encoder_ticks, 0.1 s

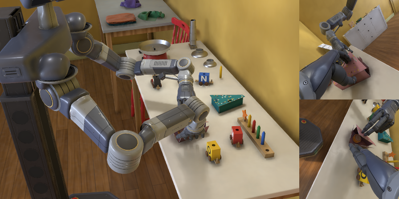R joints 43 72 -89 80 90 -72 -52, 494 -157 35, -1 -24 -97, 6 97 -24, 28, tips 56 104 75, 26 144 97, 5 151 106, -17 145 97, -40 123 85. L joints 33 50 -63 71 102 -78 -75, 487 27 70, -5 -40 -91, 10 91 -41, 55, tips 15 -12 125, 23 -82 125, 6 -81 125, -10 -40 66, -21 -39 59. Torso joints 503. Base. Camera 354 -1183 876, 0 86 -50, 100 -4 -6
2532,2869,1031,2963,3069,1223,1461,28,56,104,75,26,144,97,5,151,106,-17,145,97,-40,123,85,2425,2616,1337,2853,3204,1159,1197,55,15,-12,125,23,-82,125,6,-81,125,-10,-40,66,-21,-39,59,503,0,0,2048

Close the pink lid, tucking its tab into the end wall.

2532,2869,1031,2963,3069,1223,1461,29,56,103,75,26,143,97,5,153,102,-17,145,97,-40,123,85,2423,2612,1336,2853,3200,1163,1195,55,15,-12,125,24,-81,125,6,-81,125,-10,-40,66,-21,-39,59,503,0,0,2048
